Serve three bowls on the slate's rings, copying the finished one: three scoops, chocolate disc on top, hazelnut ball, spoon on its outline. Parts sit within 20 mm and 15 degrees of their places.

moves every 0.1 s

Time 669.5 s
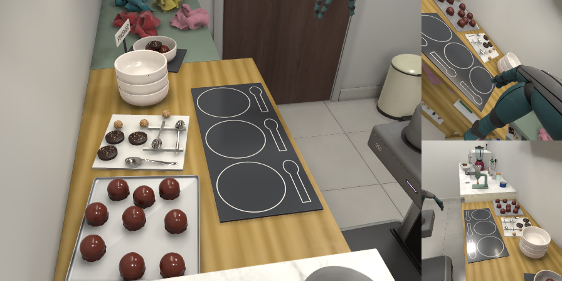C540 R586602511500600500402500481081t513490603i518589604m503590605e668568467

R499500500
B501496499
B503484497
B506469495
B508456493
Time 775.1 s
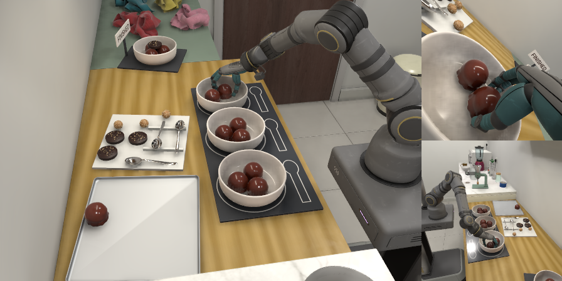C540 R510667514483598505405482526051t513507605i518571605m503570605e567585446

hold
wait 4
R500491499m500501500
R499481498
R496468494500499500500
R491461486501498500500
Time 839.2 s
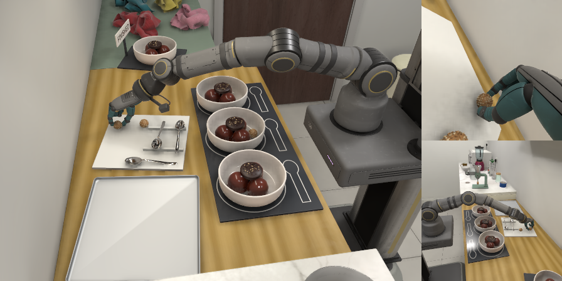C540 R431669474469594510409474467010t512524604i513556606m506536557e542609468

Rm500501498
R502496501
R505490502500499500500
R512485505500495499500
R521483510500490498500
R532483515500485497500t501505499i501495499
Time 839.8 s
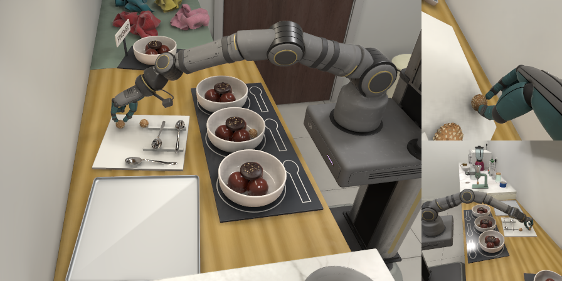C540 R434666475469595509411475463005t513527604i513552605m506537556e544604469

R541484518499481497500i500497499e517464518
R547485519499479497500i500497499
R543488517499481497500t500501501i500499501m500499507
R528493511500487498500
Rt499501501i500499501
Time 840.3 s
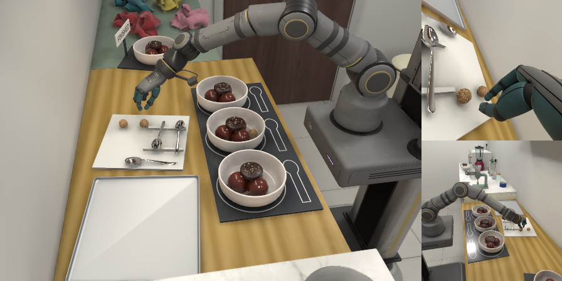C540 R450660482471596501422477442000t513530604i514549605m506536561e551591476

R504499502t499503500i500496500
Rt499504500i500496500
Rt500504500i500495500
R499498500t500504500i500496500
R497493498500501500500t500501500i500498500
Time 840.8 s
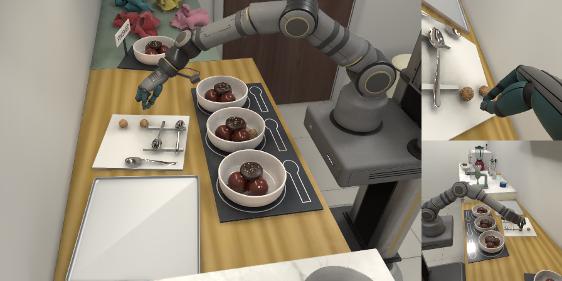C540 R451660482472596501423478440000t512534605i514545606m506536563e551590476

R494490496501503500500t501506498i501493497m500500498
R488492493502508499500t501507498i501493498m500500497
R483499490503514497500t501506498
R478506487504519496500t500498500i500502500m500500499
R476509486504520496500t500488500i499512500m500500502
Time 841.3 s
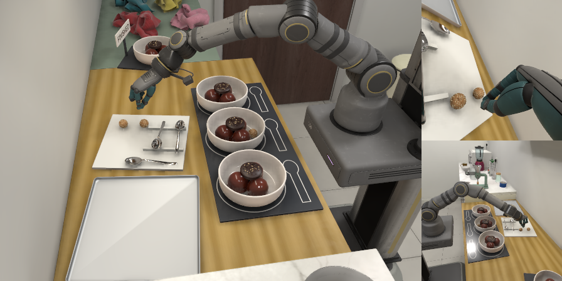C540 R447658480474596506417481448000t513535604i514543606m506536560e550592471

R479509487503518497500t500483500i498521501
R484507490503513498500t500485500i499518500
R490504494502508499500i499510499
R495501497501504500500i500503499
hold
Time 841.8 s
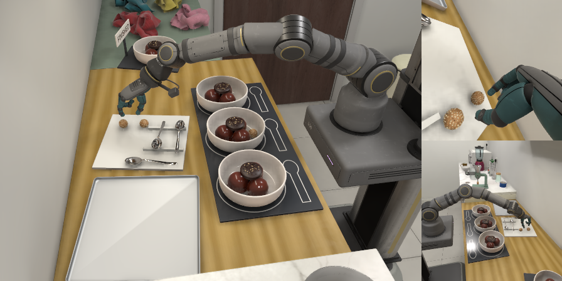C540 R440661476480597515407487465019t512517605i512562606m506536562e547599464

hold
hold
R494504500
R488508499
R484515499
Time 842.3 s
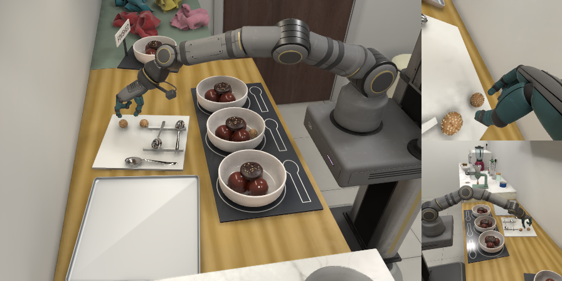C540 R438663475480597515407486466020t512517605i513562605m506536562e546602464

R484518499
R489518499
R494515499t500504500i500497500
Rt500506500i500494500
R499505500t500506500
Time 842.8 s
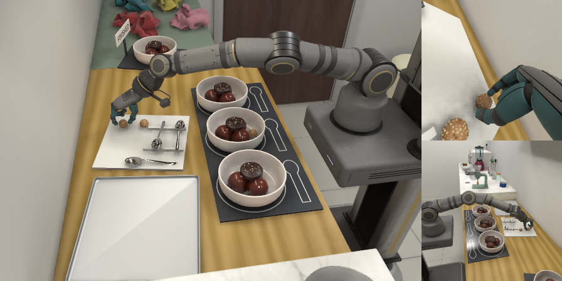C540 R434669475480597515407486466016t512519605i513560606m506536562e542610466

Rt500505500i500494500
Rt500505500i500494500
R500500500t500502499i500497499
Rt501505498i501494498m500500498
Rm500500497
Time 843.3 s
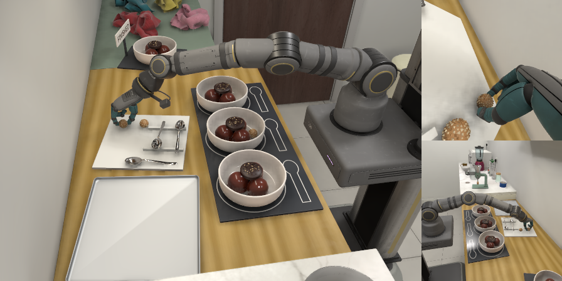C540 R434669475480597515407486466011t512523604i512556605m506536561e542610466

Rt501507499i501493499
Rm500500497
hold
hold
Rm500500498
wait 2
R501492501
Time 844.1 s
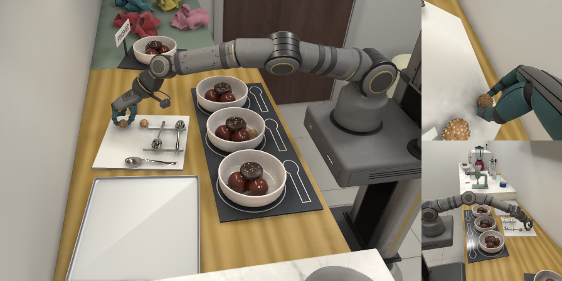C540 R434669475480597515407486466010t513523605i512556606m506537556e542610466

R503484502500499500500
R511477506500495500500
R522476510499490499500
R534478515499485499500
R542481518499480498500e520458516
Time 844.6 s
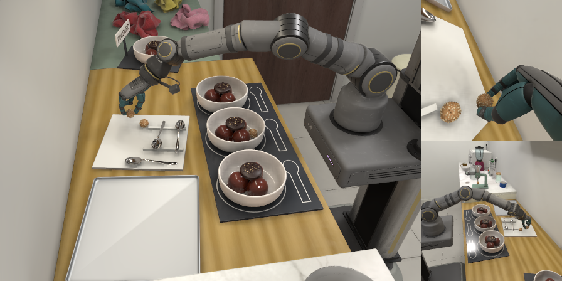C540 R442661479479597512412486455010t513523605i512556606m506537556e546600468

R547484519499478498500
R549486520499476498500
R550488521499476498500
R551490521499476498500
R551491521499477497500
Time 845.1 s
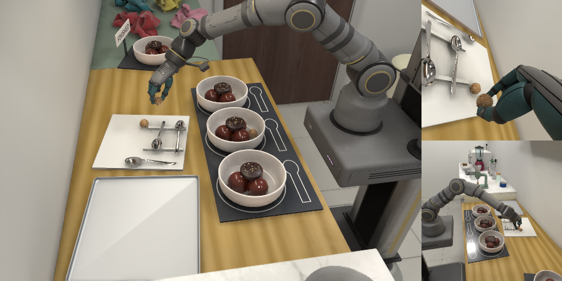C540 R462656486478598504431488429010t513523605i512556606m506537556e555586476

R551491522500477497500
R551491522500476497500
R551491522500476497500
R551491522500476497500
R550491522500477497500
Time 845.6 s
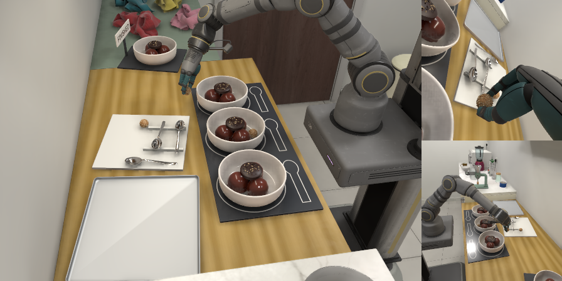C540 R483652494481598498458490410010t513523605i512555606m506537556e561580483

R550491522500477497500e509493508
R551492522500476497500
R551494522501476497500
R551496523501476497500
R550501522501477497500
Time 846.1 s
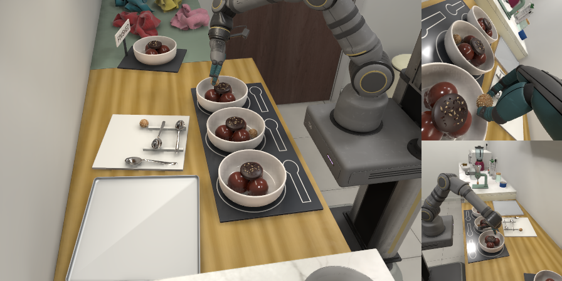C540 R502650502485599493486491401010t513523605i512556606m506537556e566576486

R548509522501477497500
R543521519501479497500t499506498i501493498
R534531516501483498500
R523538510501489498500
R512539505
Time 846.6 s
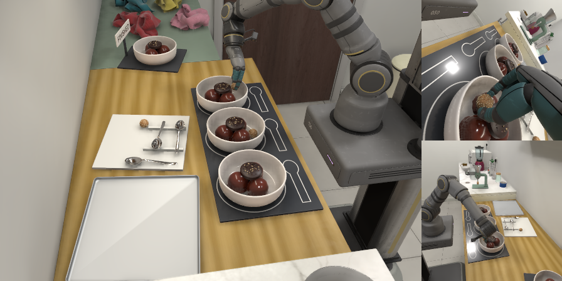C540 R518658509489599491513492401010t512523604i513555605m506537556e566578490

R505533502
R501525501t502506499
R500515500
R500508500t501505499i501496499
Rt499502500i500499500
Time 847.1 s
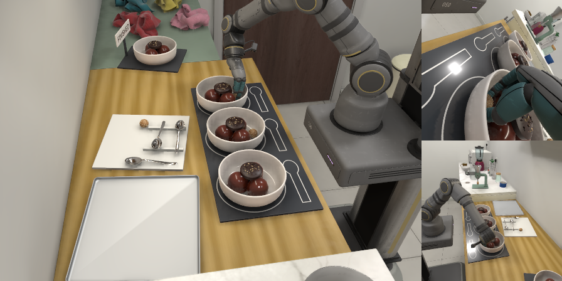C540 R519668509490599491515493401011t512522604i513555605m506537556e562581491

Rt499500500i500501500
R500501500t499499500i500501500
Rt500498500i500502500
Rt500498500i500502500
Rt500498500i500502500
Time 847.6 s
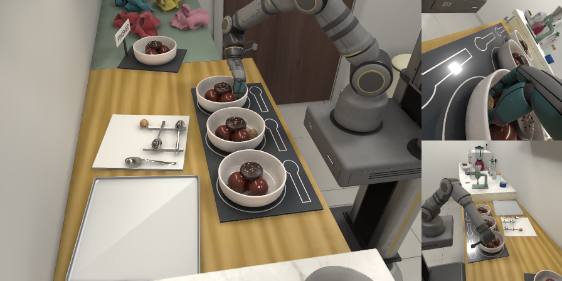C540 R520669509490599491515493401015t511520605i513558606m506537556e562581491

Ri500502500
Rt501500500m500500503
Rm500500505
hold
Rt501500500m499500503
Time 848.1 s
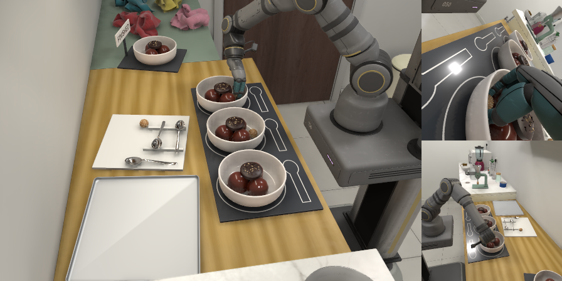C540 R520669509490599491515493401016t512519605i513560606m506536561e562581491

Rm499500502
hold
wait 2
R500499500
R500492500
R499483500
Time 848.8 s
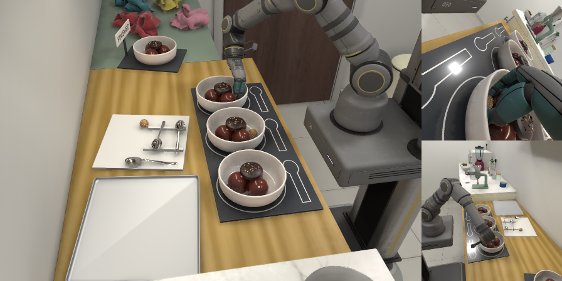C540 R520668509490599491515493401016t513519605i513560606m505536562e562581491

R497471499
R493462497500501500500e510489491
R482459491501507501500e510489488
R470463483501514502500t500498500i500502500
R458475477501519502500t500497500
